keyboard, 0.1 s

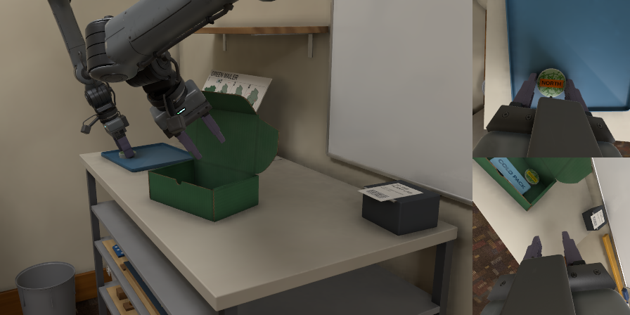R -59 214 924, 44 76 47, 82 -56 13, 44. L -372 398 1610, 33 93 17, 45 1 -89, 58. Base. Camera 422, 0 25 97, 100 1 0

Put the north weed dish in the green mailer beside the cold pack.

L> x5
